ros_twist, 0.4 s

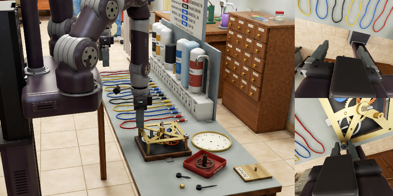R 303 -16 85, 0 0 -100, -22 -97 0, 28. L 238 356 235, 0 -1 -100, -1 -100 1, 94. Base. Camera -47 -1241 711, 27 88 -38, 96 -29 1

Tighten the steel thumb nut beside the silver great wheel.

right_twist: {linear: {x: 0.000, y: 0.001, z: -0.002}, angular: {x: -0.01, y: 0.01, z: 2.11}}
right_gripper: {position: 0.028}
left_twist: {linear: {x: 0.000, y: 0.000, z: 0.000}, angular: {x: 0.00, y: 0.00, z: 0.00}}
left_gripper: {position: 0.094}
cmd_vel: {linear: {x: 0.000, y: 0.000}, angular: {z: 0.000}}
